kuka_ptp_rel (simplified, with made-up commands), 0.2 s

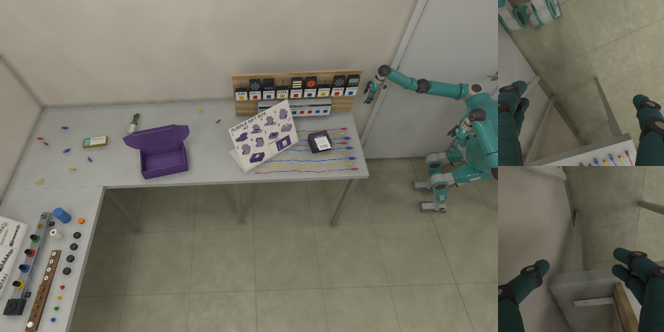R joints 120 29 7 29 9 -106 -89, 749 -242 61, 21 1 -98, -1 100 0, 79, tips 0 -49 145, 12 48 147, -12 47 147. L joints 157 90 -77 118 -52 109 138, 375 237 193, 9 0 -100, 34 94 3, 126, tips 0 75 145, 12 -74 146, -12 -74 146. Torso joints 304. Base. Camera 1347 1418 1646, 8 -54 -83, -99 -10 -4

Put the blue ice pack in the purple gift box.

R: PTP_REL {A1 -0.08, A2 -0.06, A3 -0.01, A4 0.28, A5 -0.01, A6 -0.17, A7 0.07}
R: GRIP(79.5)
L: PTP_REL {A1 0.01, A2 0.14, A3 0.02, A4 0.06, A5 0.02, A6 0.01, A7 -0.06}
SET_base({forward 1.0, left -18.1, turn_left 1.42})
